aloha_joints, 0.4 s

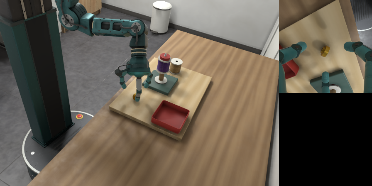R joints -19 6 92 -37 -82 -113, 446 55 880, 0 0 -100, -66 75 0, 88, tips 0 -53 153, 45 26 153, -45 26 152. Torso joints 810. Base. Camera 845 -594 1520, -38 65 -65, 82 57 9
[-0.326, 0.108, 1.600, -0.640, -1.423, -1.967, 0.59, 0.000, -0.053, 0.153, 0.045, 0.026, 0.153, -0.045, 0.026, 0.152, 0.810, 0.000, 0.000, 0.000]

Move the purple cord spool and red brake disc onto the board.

[-0.303, 0.089, 1.629, -0.604, -1.359, -2.076, 0.60, 0.000, -0.053, 0.153, 0.045, 0.026, 0.153, -0.045, 0.026, 0.153, 0.810, 0.000, 0.000, 0.000]
